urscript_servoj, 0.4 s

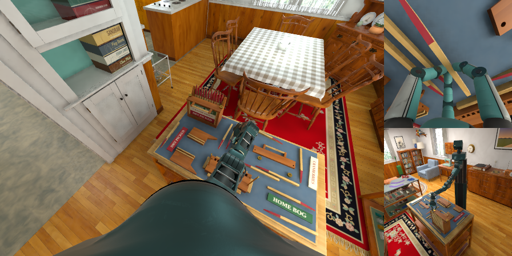R joints 34 40 47 23 -53 142, 566 -289 905, 0 0 -100, -100 8 0, 10, tips 0 -11 150, 16 9 153, -8 5 151. Torso joints 793. Base. Camera 103 1 1679, 59 1 -81, 1 -100 0
servoj([0.5971, 0.6906, 0.8203, 0.4096, -0.9261, 2.4722])
rq_move(239)
set_thumb([0.000, -0.011, 0.150])
set_index([0.016, 0.009, 0.153])
set_middle([-0.008, 0.005, 0.151])
set_torso([0.793])
set_base([0.000, 0.000, 0.0000])

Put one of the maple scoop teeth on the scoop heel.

servoj([0.6800, 0.4576, 1.2609, 0.6238, -0.9805, 2.2808])
rq_move(255)
set_thumb([0.000, -0.008, 0.149])
set_index([0.003, 0.002, 0.147])
set_middle([-0.001, 0.000, 0.147])
set_base([0.000, 0.000, 0.0001])
